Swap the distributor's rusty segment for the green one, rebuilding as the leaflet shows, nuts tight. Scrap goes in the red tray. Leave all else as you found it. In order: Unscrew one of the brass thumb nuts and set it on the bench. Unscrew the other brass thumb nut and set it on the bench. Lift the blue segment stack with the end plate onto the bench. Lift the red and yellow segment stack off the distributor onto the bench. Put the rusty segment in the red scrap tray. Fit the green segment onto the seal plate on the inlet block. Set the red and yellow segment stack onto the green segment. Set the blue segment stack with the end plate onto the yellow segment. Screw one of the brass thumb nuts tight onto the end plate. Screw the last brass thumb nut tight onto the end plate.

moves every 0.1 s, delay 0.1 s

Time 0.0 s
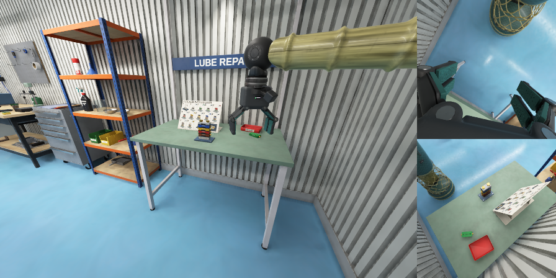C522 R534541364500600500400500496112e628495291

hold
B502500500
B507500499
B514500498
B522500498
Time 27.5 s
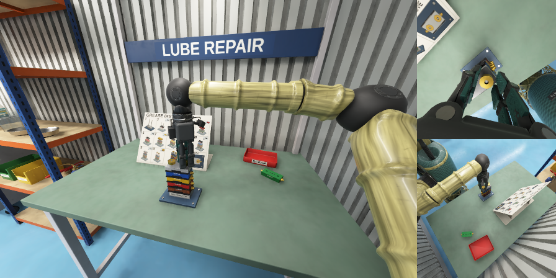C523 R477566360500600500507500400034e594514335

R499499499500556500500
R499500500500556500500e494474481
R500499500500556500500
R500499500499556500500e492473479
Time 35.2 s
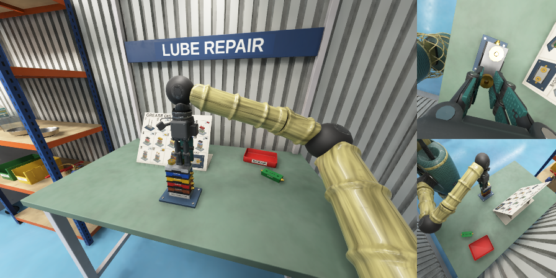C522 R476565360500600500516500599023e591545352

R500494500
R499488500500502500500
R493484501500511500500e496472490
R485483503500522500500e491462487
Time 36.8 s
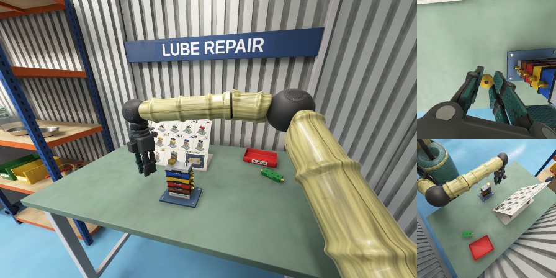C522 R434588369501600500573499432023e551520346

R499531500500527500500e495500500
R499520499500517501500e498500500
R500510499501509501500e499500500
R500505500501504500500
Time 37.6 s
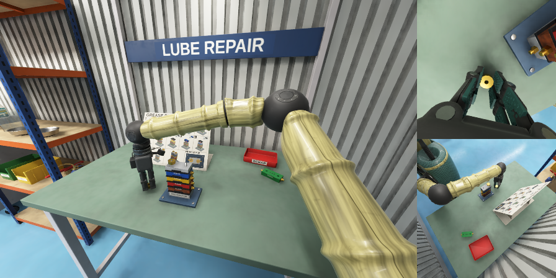C522 R434601370500600500542500409023e549520346

R500503499
R500506499
R500507500
R500506500
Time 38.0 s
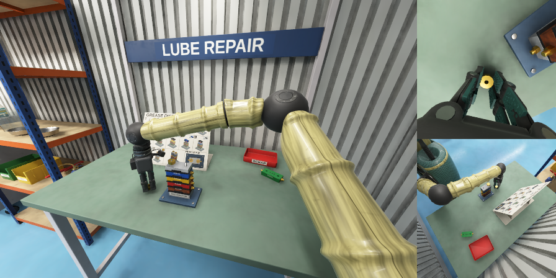C522 R434603370500600500542500409023e549520347

R500504500
hold
hold
R500502500500500499517
hold
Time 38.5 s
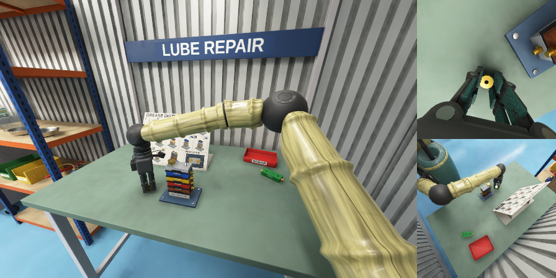C522 R434604370500600500542500409023e549520347

hold
hold
hold
hold
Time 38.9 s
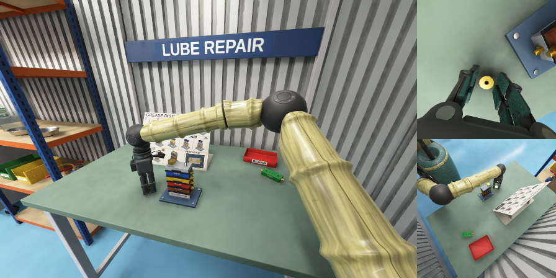C522 R434604370500600500542500409040e548520347

R500493500
R500487500500501500497
R500485499500506500500
R500486499500514500500e501491495
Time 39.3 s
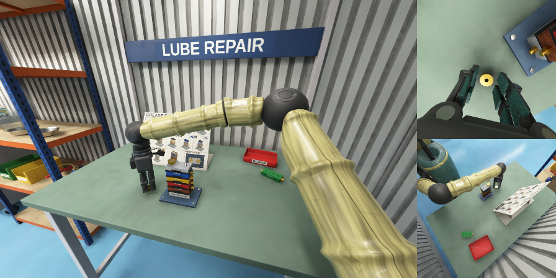C522 R434599369500600500535500406037e549518345

R500481500500527500500e499484490
R500475500500539500500e496474483
R501470499500547500500e495468477
R502468499500551500500e494465473
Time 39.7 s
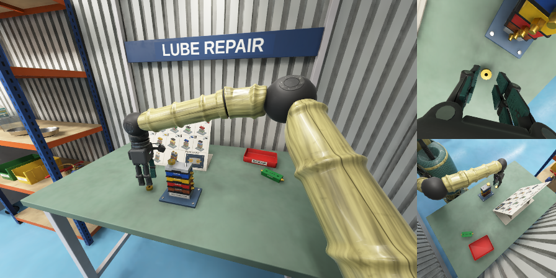C522 R434590369500600500485500401037e548508339

R504468499499553500500e493465471
R504468499499553500500e492466469
R505469498500553499500e492467467
R507471498500553499500e492468466
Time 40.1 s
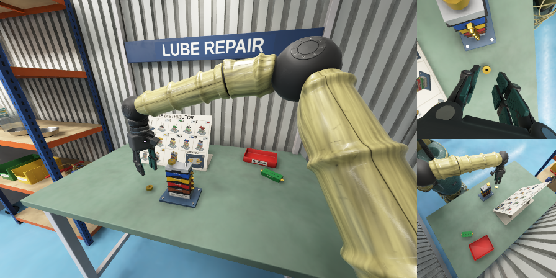C522 R436576369500600500418500443037e544493325

R509472498500553500500e492470465
R510474497500553500500e491471463
R513476496500553499500e491472462
R516477496500553499500e491473460
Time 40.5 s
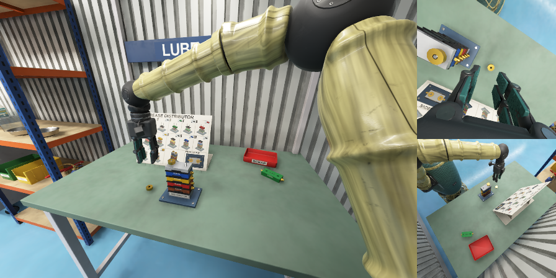C522 R442564368500600500405500530037e541480309

R520481495500553500500e493475459
R524485494500553500500e493477458
R527488493499552499500e492479457
R528491493499553499500e489481457
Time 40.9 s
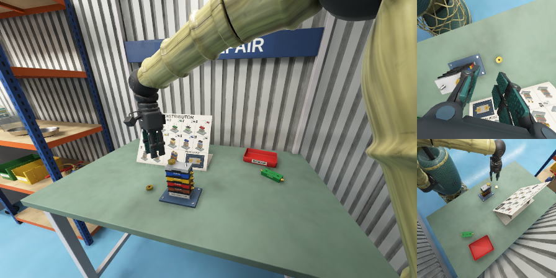C522 R451558366500600500447500584037e539469290

R527496494500553499500e485484457
R524501494500551499500e480488460
R518504496500546499500e477493467
R512507497500538499500e476496475
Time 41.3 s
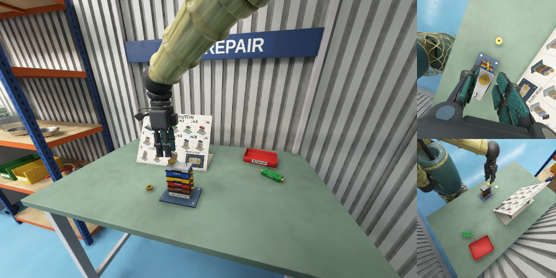C522 R462558363500600500527500596037e531464273

R506508498500527499500e480499484
R502507499500518500500e485500491
R501505500500510500500
R501503500500504499500
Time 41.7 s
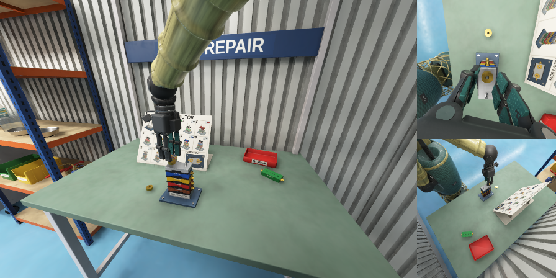C522 R464561363500600500549500587037e525464268

hold
R499500500500500500500
hold
hold
R500507500500505500500
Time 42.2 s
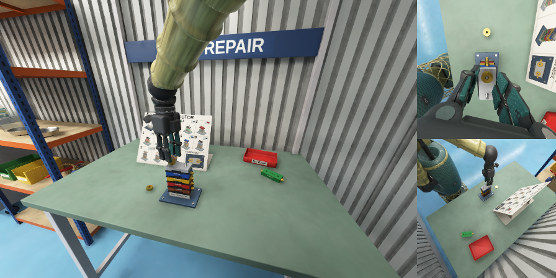C522 R463561363500600500550500586037e524464268

R501513500500509500500
R501514500500509500500e496502502
R500511500500506500500e502502506
R500507500e502501505
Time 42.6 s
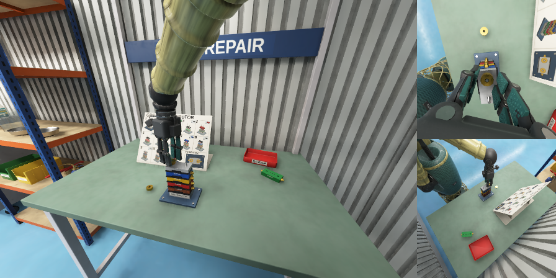C522 R464567363500600500560500580037e522465269

Re501500501
hold
R501500500500500500478
hold
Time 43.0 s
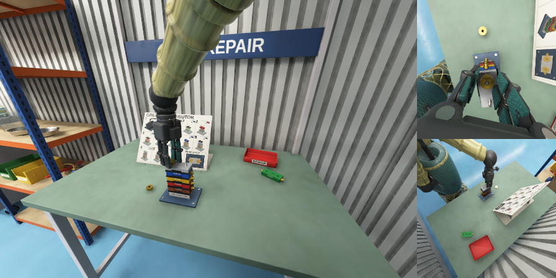C522 R464567363500600500560500580037e522465269

R500500500
hold
hold
hold
R499499500500475500500
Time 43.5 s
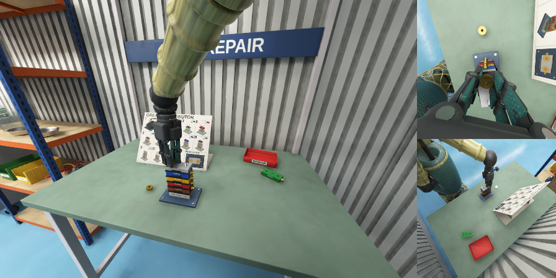C522 R464567363500600500561500580025e522465269

R500499500500450500500e542500528
R500499500500441501500
R500499500500440502500e552507538
R500499500499441502500
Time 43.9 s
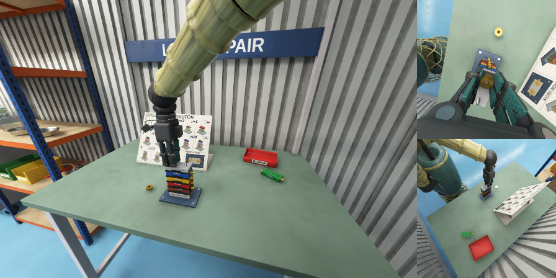C522 R464567363501600501483499599024e540466283

R500499500499441501500e547514540
R500498500499441501500
R500498501499441501500e540521540
R500498501499441501500
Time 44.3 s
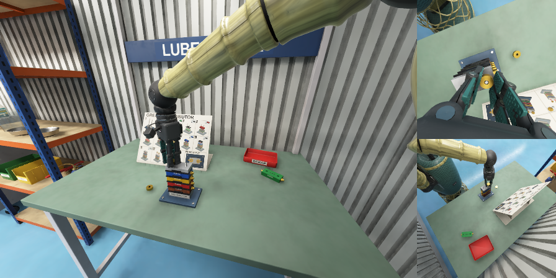C522 R464567363501600500413500549024e558473299

R501498501499441501500e534526537
R501498501500441501500
R501498501500441501500e527529534
R501498501500441501500
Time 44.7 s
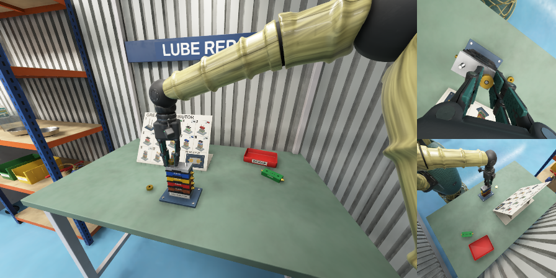C522 R464567363501600501408501461024e570484314

R501498501499442501500e521531531
R501498501499443501500
R502498501499443501500e516530528
R502498501500444501500
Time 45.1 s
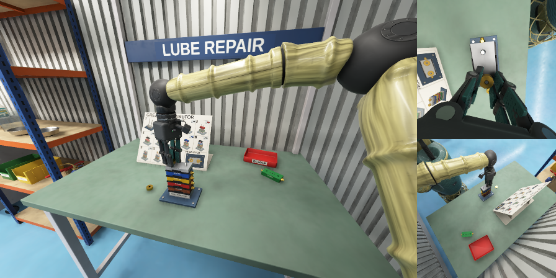C523 R463567363500600500460500408024e577497327

R502498502500444501500e511530524
R502498502500444500500
R502498502500444500500e506529521
R502498502500445500500
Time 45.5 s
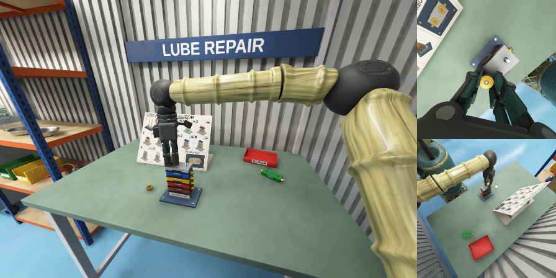C522 R463567363500600500553500415024e581510337

R502498502500445500500e504527518
R502498502500446500500
R502498502500447500500e502525515
R502499502500447500500
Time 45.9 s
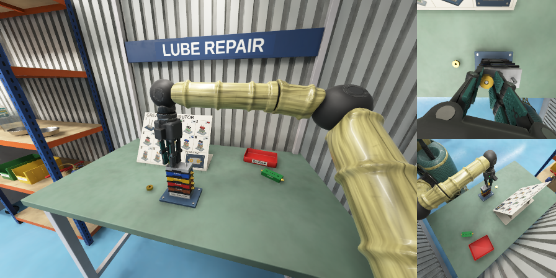C522 R463567363500600500596500471024e582521344

R502499502500446501500e501524513
R503499502500446501500e501524513
R503499502500446501500e500524512
R503499502501446500500e498523511
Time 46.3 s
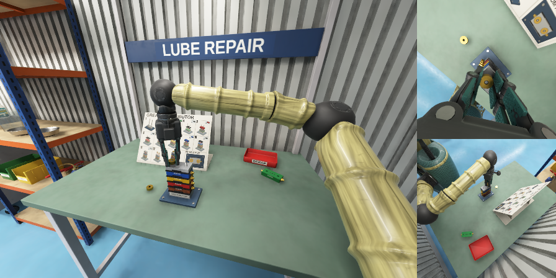C522 R463567363500600500581500559024e582531350

R503499502501447500500
R503499502500447500500e497521510
R503499502500462500500
R503499502500485500500
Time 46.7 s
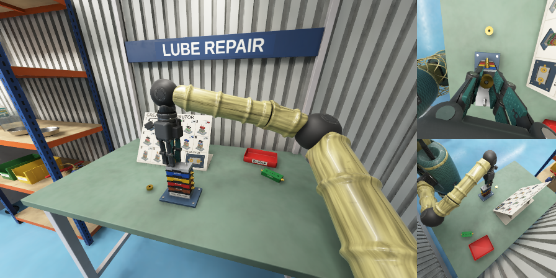C522 R463567363500600500522500598023e580540354

hold
hold
R503499502500500499510
hold
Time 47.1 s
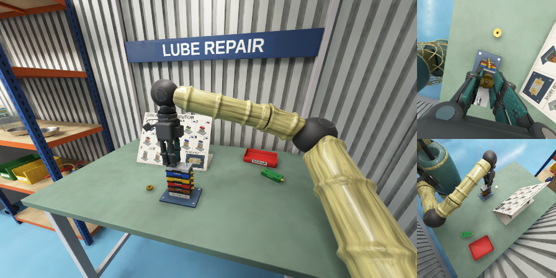C522 R463567363499600500519500598024e580540354

hold
hold
R499499500500507499500
R499500500500528499500e501489495
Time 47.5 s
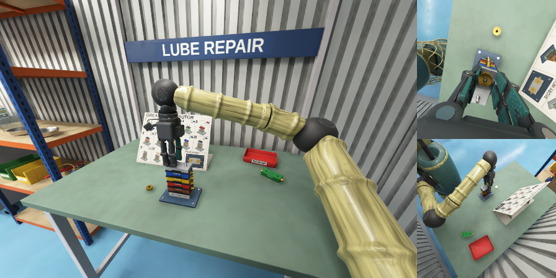C522 R464567363500600500528500596034e580540353

R499500499500546499500
R499500499500553499500e503478490
R499500499501555500500e503479490
R499500500501555500500
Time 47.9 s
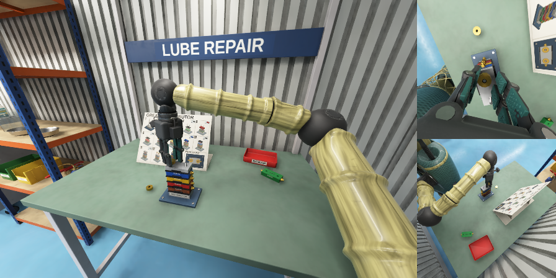C522 R464567363500600500588500547034e582531349

R500499500500554499500e501476487
R499499500500554499500
R499500500500554500500e500476486
R499499499500554500500
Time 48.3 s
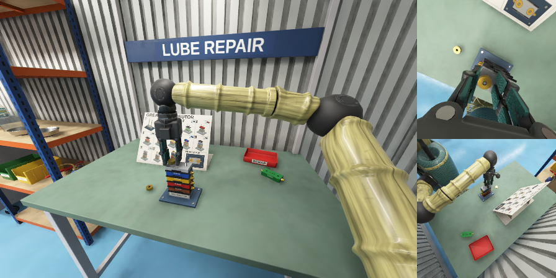C522 R464567363500600500597500477034e582520344

R500499499500553500500e499476485
R499499499500554500500
R499500499500555500500e496474483
R499499499500555499500
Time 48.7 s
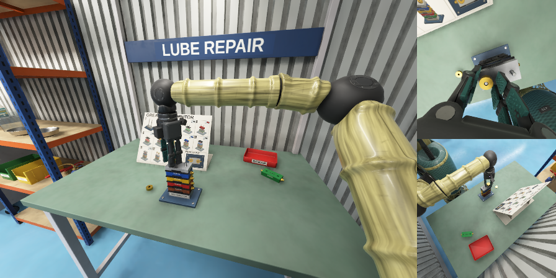C522 R464567363500600500540500409034e581509336

R500500500500556499500e494474480
R500499500500556500500
R500499499500556500500e492473478
R499499499500556500500
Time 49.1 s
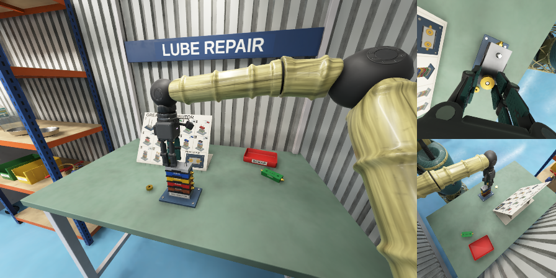C522 R464567363500600500467500406034e577497327

R499500499500557500500e486472474
R500499500500559500500
R500499499500559500500e481472470
R499499499500559499500
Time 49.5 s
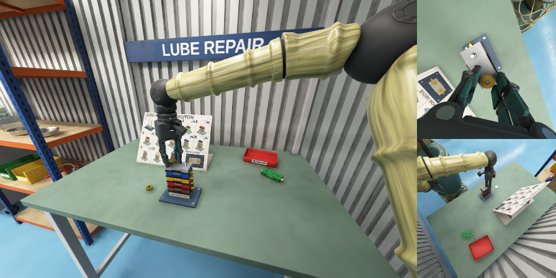C522 R464567363500600500403500476034e571485314

R499500500500558499500e475474468
R499499500500558499500
R500499499500559500500e470476465
R499499499500559500500
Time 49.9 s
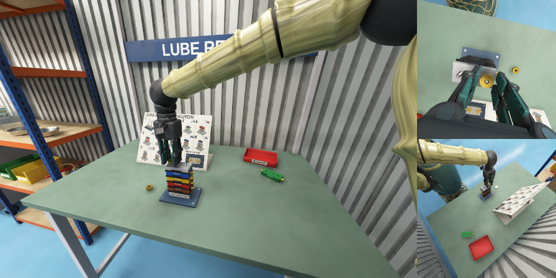C522 R464567363500600500414500551034e558473300

R499500500500559500500e464481464
R500500500500559499500
R500500499500558499500e459487464
R499500499500556499481
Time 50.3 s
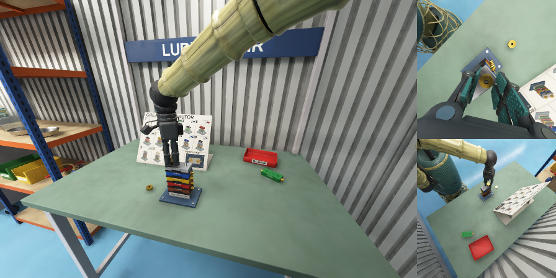C522 R464567363500600500487500599034e542466284

R500500500500537499500
R500500500501514500500
hold
R500500500500496500500
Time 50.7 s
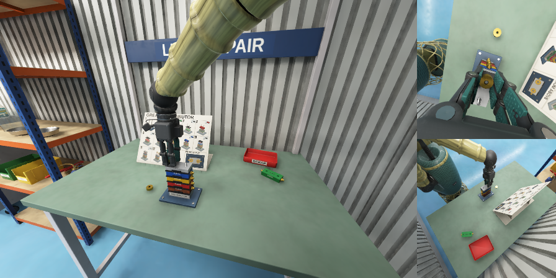C522 R464567363499600500521500598025e533465277

R500499500500476500500e521503517
R500499500500454500500e538507531
R500499500500443501500
R500499500499440501500e545515539
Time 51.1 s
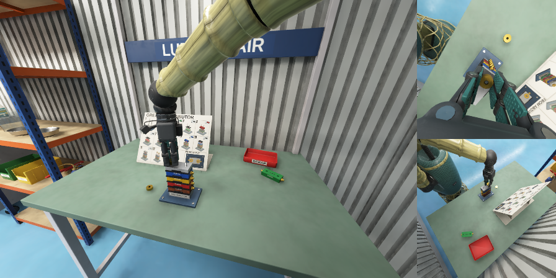C522 R464567363500600501454500589024e546467287

R500499500499440501500e543519541
R500499500499441501500e540522540
R500499500500442501500
R500499500500441501500e532526537
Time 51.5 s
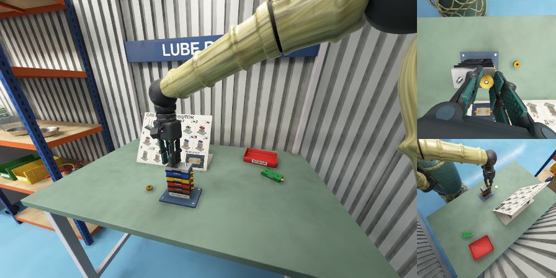C522 R464567363501600501402501519024e562476303

R500499500499441501500
R500499500499441501500e526530535
R500499500500441501500
R500499500499441501500e521531532
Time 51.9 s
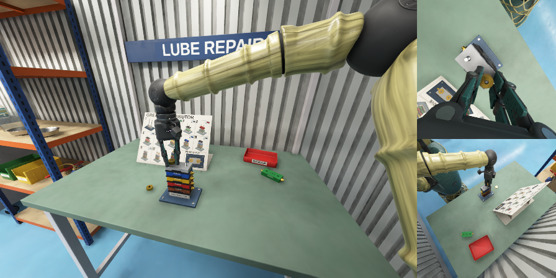C523 R463567363501600501417501444024e572488318

R500499500499442501500
R500499500499444501500e515531527
R500499500500444501500
R500499500499444501500e511530524
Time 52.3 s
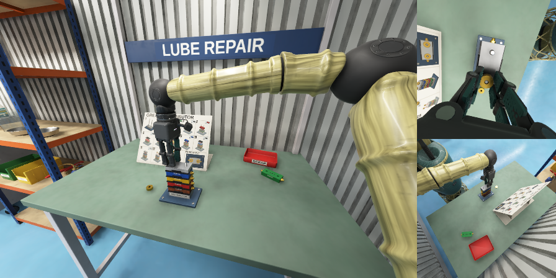C523 R463567363501600500489501401024e578500329

R500499500499443501500
R500499500499443501500e507529521
R500499500500444501500e505529520
R500499500500446500500e503527518
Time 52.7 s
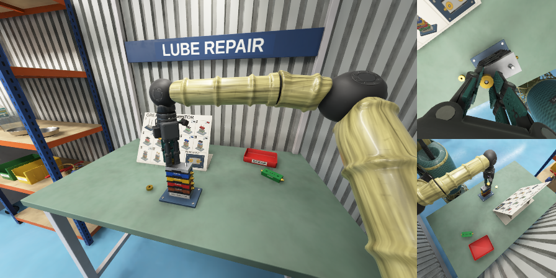C523 R463567363500600500568500427024e581513339

R500499500500446500500
R500499500500446501500e501525515
R500499500500447501500e501526515
R500499500500447501500e500525514
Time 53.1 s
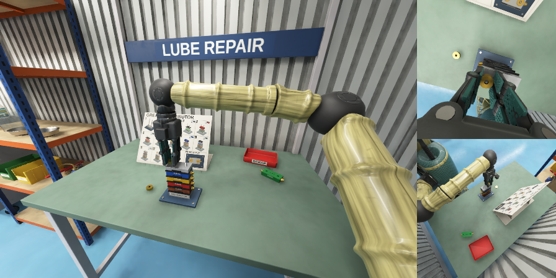C523 R463567363500600500600500499024e581524346

R500499500500446501500
R500499500500446501500e498523512
R500499500500446501500e497525513
R500499500500446500500
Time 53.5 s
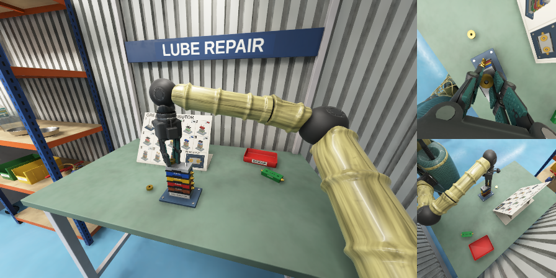C523 R463567362500600501561499579024e580534351

R500499500499447500500e496521510
R500499500499461500500
R500499500499482500500
hold
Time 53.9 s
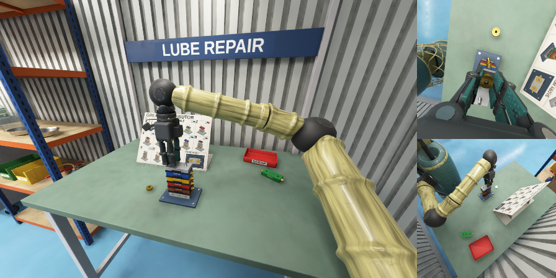C522 R463567363500600500520500598024e579540354

hold
R500499500500501500510
hold
hold
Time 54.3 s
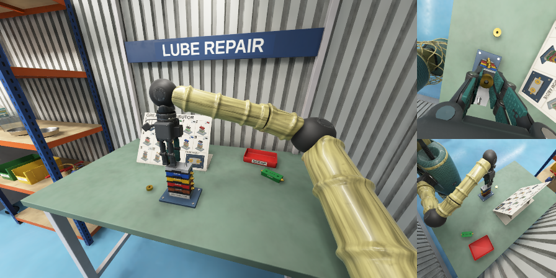C522 R463566363500600500520500598034e579540354

hold
R499501499500505500500
R500500499500525500500e502493496
R500499499500544500500
